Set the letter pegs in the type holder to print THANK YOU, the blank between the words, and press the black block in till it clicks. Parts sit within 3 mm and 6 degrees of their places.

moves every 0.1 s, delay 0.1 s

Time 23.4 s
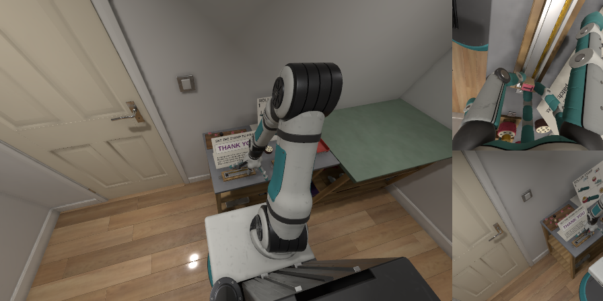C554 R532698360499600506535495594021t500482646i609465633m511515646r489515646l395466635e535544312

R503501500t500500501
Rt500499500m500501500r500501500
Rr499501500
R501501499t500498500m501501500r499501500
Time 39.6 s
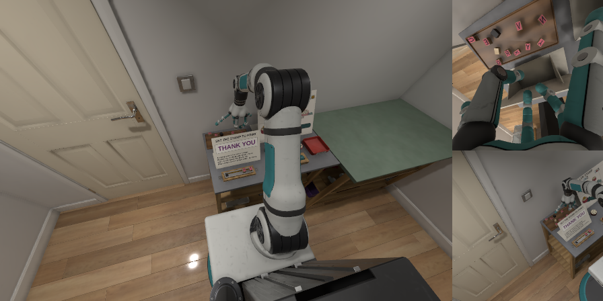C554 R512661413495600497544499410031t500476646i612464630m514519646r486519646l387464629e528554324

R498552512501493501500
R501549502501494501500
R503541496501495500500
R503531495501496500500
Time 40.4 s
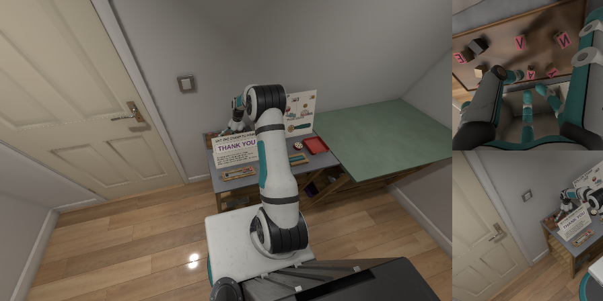C554 R511692418495600496556499417031t500476646i612464630m514519646r486519646l387464629e526570339

hold
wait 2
R501500500
R501503500
R502507501
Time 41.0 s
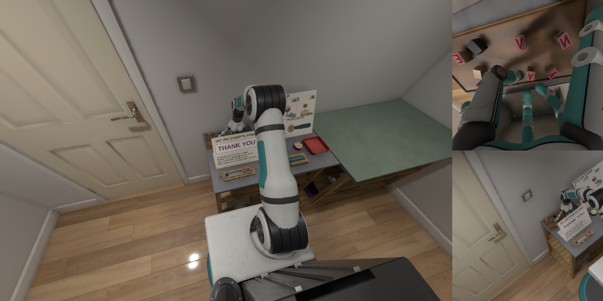C554 R511693419495600497556500417031t500476646i612464630m514519646r486519646l387464629e526570339

R502510501
R502512501
R501511500t500501500m499499500r501499500
R501508499t500504500m497496500r503497500
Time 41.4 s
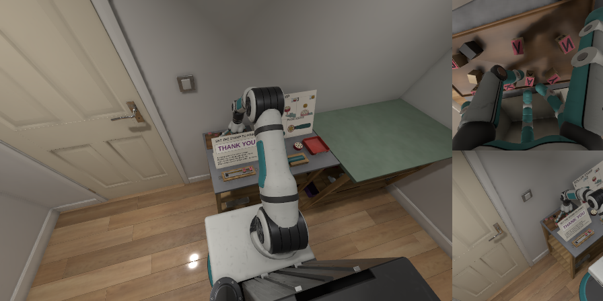C554 R512698419495600497556500417031t500476646i612464630m514519646r486519646l387464629e526573341

R501504499
Rt500505500m497496500r503496500
Rt500505500m497496500r502496500
Rt500502500m499499500r501498500
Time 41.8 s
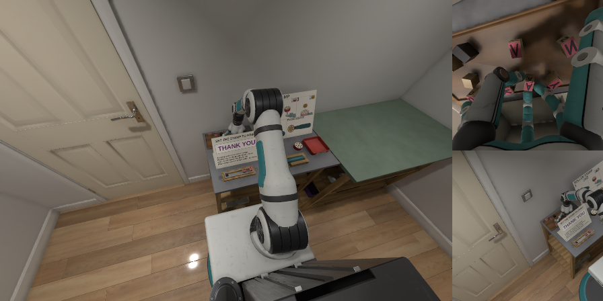C554 R512700419495600497556500417023t500480646i612464630m511516647r488516646l387464629e526575342

Rt500502499i499500500m499498499r501498499l502500502
R500499499500499500500t500501500i501500499m499499500r501499500l501500500
R500495500500498500500t500502499m499498499r501499499l501500501
R500490500500497500500i501499499l502501502
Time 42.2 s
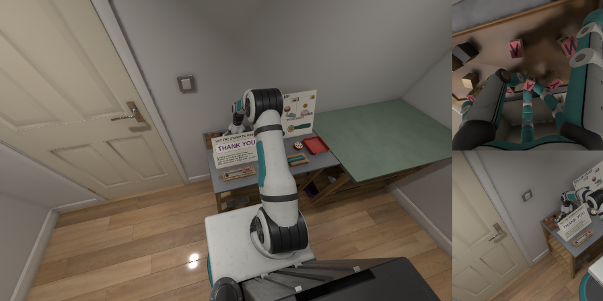C554 R512700419495600497556500417018t500483646i610464632m510514646r490514646l387463629e526575342

R499480501500494501500l501500501
R498471502500490501500i499500500l501500501
R497460503500486500500m499499499
R496452503500483500500i499501501
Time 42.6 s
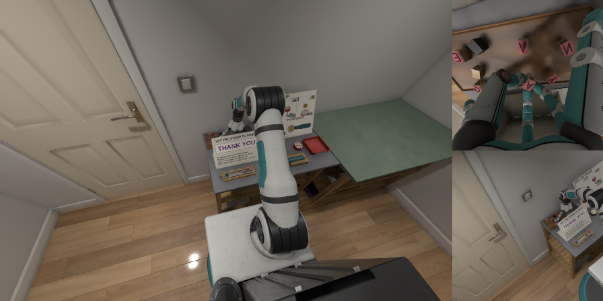C554 R511693420495600496564500423017t500484646i610464632m510513646r490513646l390464632e526571340

R495446502500480500500
R496443500500476500500
R497447495500472500500
R499453489499469500500l501501501
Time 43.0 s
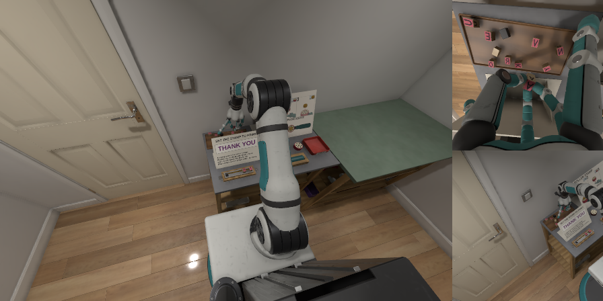C554 R509674421496600495581500441017t500484646i606466635m510513646r490513646l390464632e526563333

R501464478499463500500
R503473469500457500500
R504481463500453500500
R505486460500451500500
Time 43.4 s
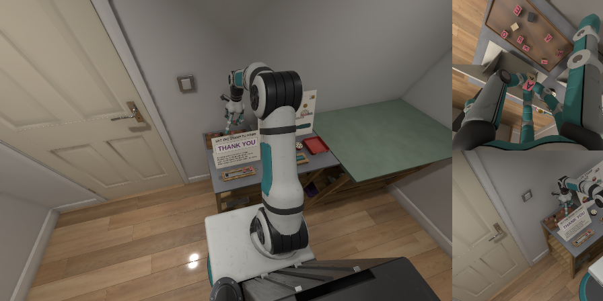C554 R509655412500600494600500498017t500484646i607466635m510513646r490513646l392465633e526553323

R506492459499450500500
R506498459499450500500
R505507461499451499500
R504516463500451500500
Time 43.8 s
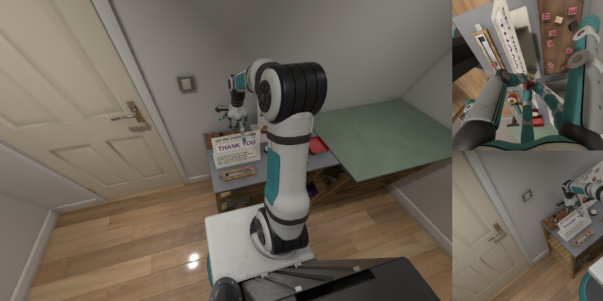C554 R511651396504600496575500566017t500484646i607466635m510513646r490513646l392465633e528543309

R504526466500450500500l501500500
R504533468499450500500
R503539469499451500500l501500501
R503542470500452500500l502500501
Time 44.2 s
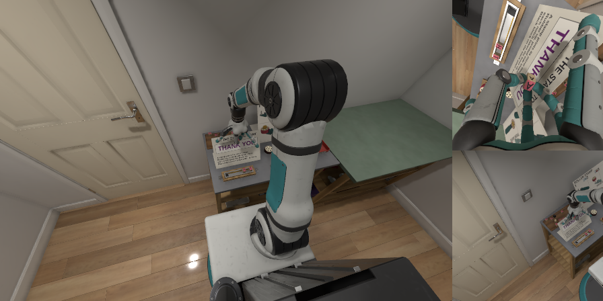C553 R513660383506600499520500598017t500484646i607466635m510513646r490513646l392465634e528539301

R503540473500455500500r501500500
R502537475500459500500l501500501
R502532478500464500500l500501500
R502527482500470500500
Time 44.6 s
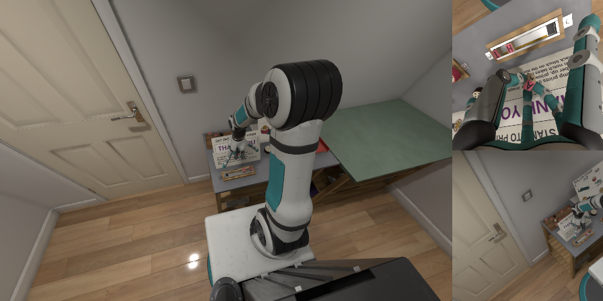C553 R513677371506600503452500588017t500484646i607466635m510513646r490513646l395465635e527540303

R502522486500476500500m498499500l501500500
R502517489500481500500
R501510492500488500500l500499500
R501506495500493501500
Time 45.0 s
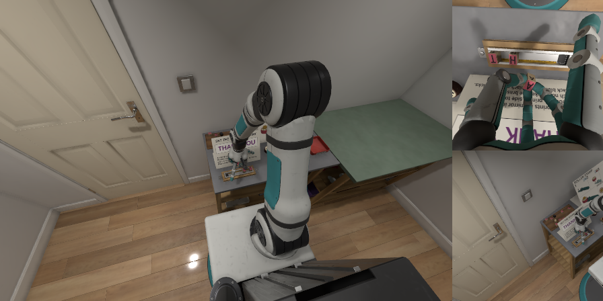C554 R514689364504600505420501560017t500484646i607466635m510513646r490514646l395466635e526542307

R501502497
R501500498500499500500
hold
Rm499498499
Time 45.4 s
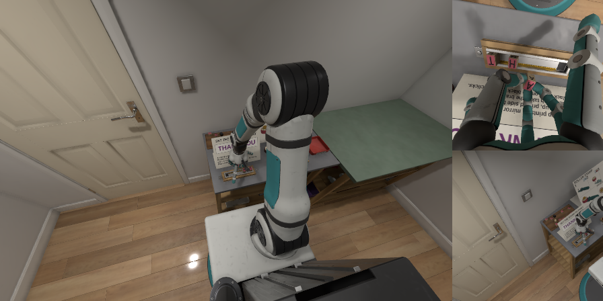C554 R514692362503600505415500552017t500484646i607466635m509513647r490514646l395465635e526542307

Rr500499500
hold
hold
R497497496500497501500
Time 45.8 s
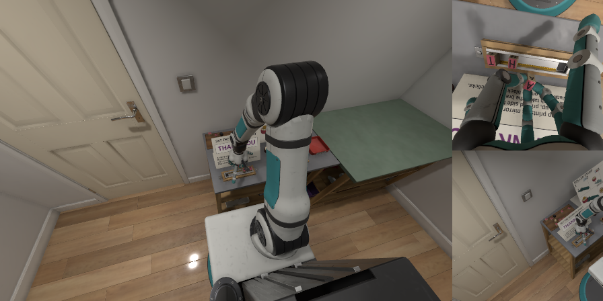C553 R514692362504600505415501552017t500484646i607466635m509513647r490513646l395465635e526542307

R492495492499492501500r501500500
R483494484496486502500
R474497477495481502500
R465506470495482502500
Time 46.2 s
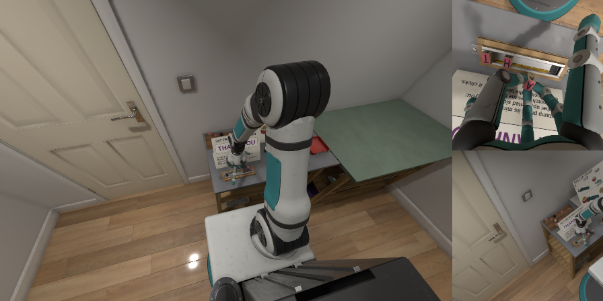C553 R510690359502600502409500542017t500484646i607466635m509513647r490513646l395465635e525541305

R460515466496487502500t500501500
R463522468498493501500
R470523473499497501500
R479518480
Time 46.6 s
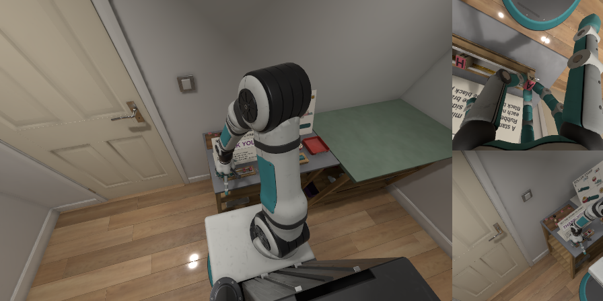C553 R494696346500600498403501523017t500484646i607466635m509513647r490513646l395465635e516543305

R488511488
R495505494r501499500
Ri501499499
Ri501500500m500499500
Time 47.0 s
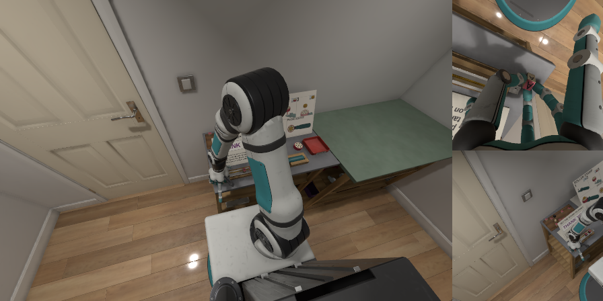C553 R488701340500600497403501522016t500484646i607466635m509513647r490513646l395465635e511546307

Rt500499500m500501500r500501500
Rr499501500
Rt500498500i500500501m501501500r499502500
Ri498500502m501501500r499502500
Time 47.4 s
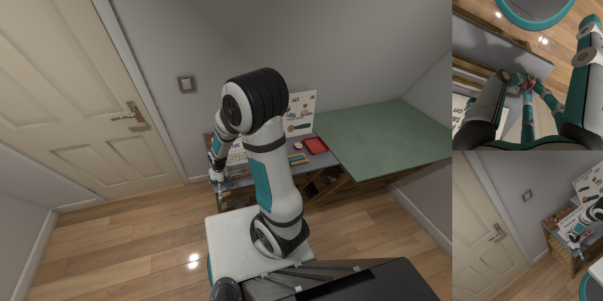C553 R487702340500600497403500522018t500483646i607466634m510514647r490513646l395465635e510546307

Rt500496500i500500501m503503500r498503500l499500499
Rt500493500i503499497m504506500r496506500l496499497
Rt500493500i505498495m504506500l494499495
Ri504499496l494498495
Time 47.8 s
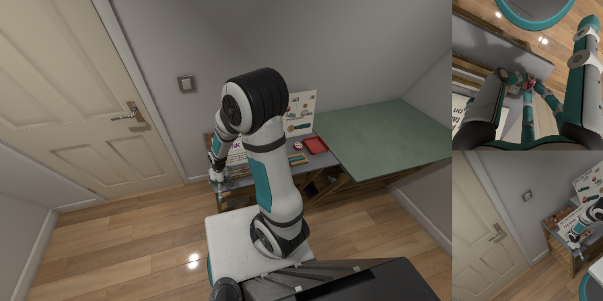C553 R487702340499600497403500523025t500479646i606466635m512516647r488516646l394465635e510546307

Ri504499497
Rm501501500
Rl499500499
Ri504498496
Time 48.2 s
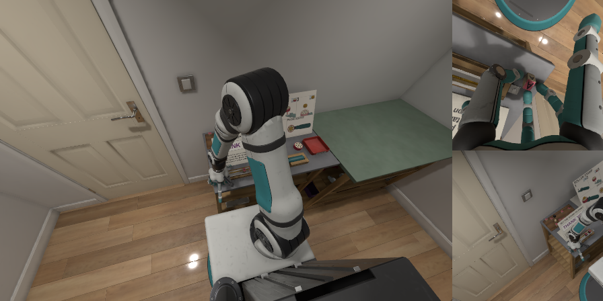C553 R487702340499600497403500523034t500475646i607466634m514520647r485520646l388463630e510546307

hold
Ri504498496
hold
R501499500500501500500
R501499499500505500500
R501499499501512500500
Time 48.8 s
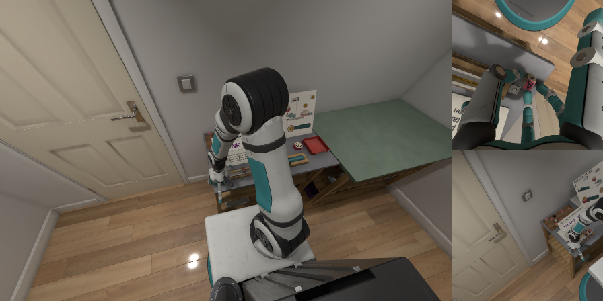C553 R487702340500600497403500523034t500475646i611464631m515521647r485520647l388464629e510546307

R501499498501523500500
R501499498501532499500
R501499498501536499500
R501499498502535499500t500501500m499498500r501499500
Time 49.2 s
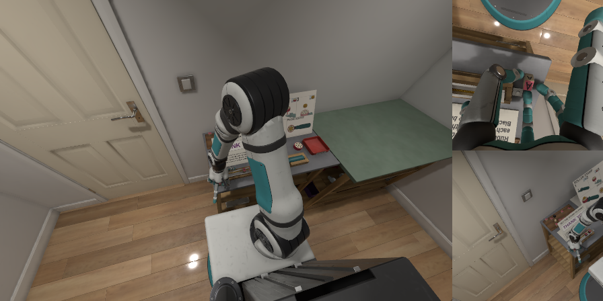C553 R487701339500600498415501552034t500475646i612463630m515521647r485520647l388464629e510545306

R501499498501527500500t500504500m497496500r503496500
R501499498501517500500m497496500
R502499499500508500500t500504500m497496500r503496500
R501499499500503500500t500504500m497496500r503496500
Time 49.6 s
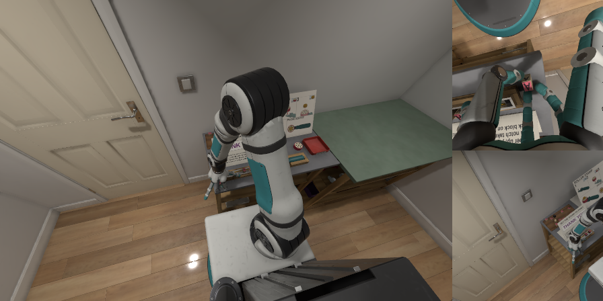C553 R487701339500600500442500582028t500478646i612463630m513518647r487518647l388464629e510545306

Rt500504500
Rt500501500i501500499m499498499r501498499
Rt500501499i499500501m499498498l503501503
R501497499t500502499i499501501m498497499r502497499l504501504
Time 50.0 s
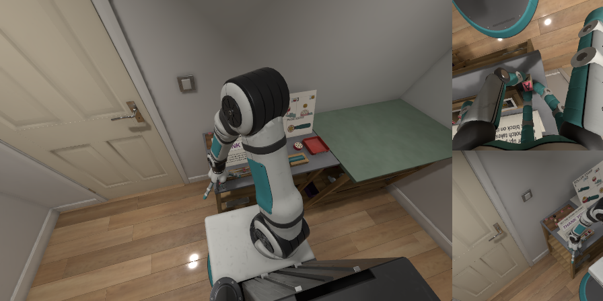C553 R487701339500600500445500583022t500481647i612463630m511515647r489515647l388464629e510545305

R502494500t500503499i499501501m498498499r502498499l505501504
R505488503i499501501l504501503
R510483507i498500501l501501501
R517481512500499500500i498500502l502501501
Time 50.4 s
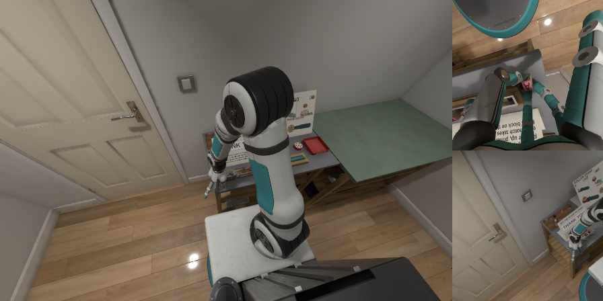C553 R488699339500600500444500583020t500481647i610465632m510514647r489515647l393465634e512544304

R524483517i497501502
R531487524
R537492529500499500500
R539496530
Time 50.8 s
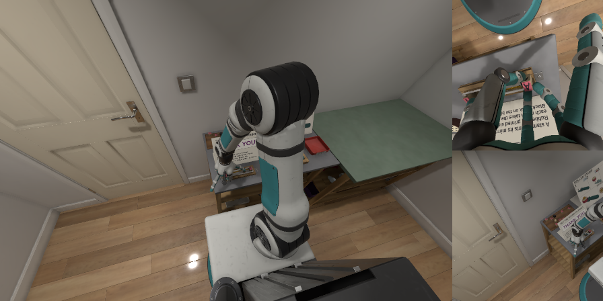C553 R496693345500600500444500583020t500481647i607465634m510514647r489515647l395466635e520541302

R538499529
R532500524
R525500519501499499500
R517500513
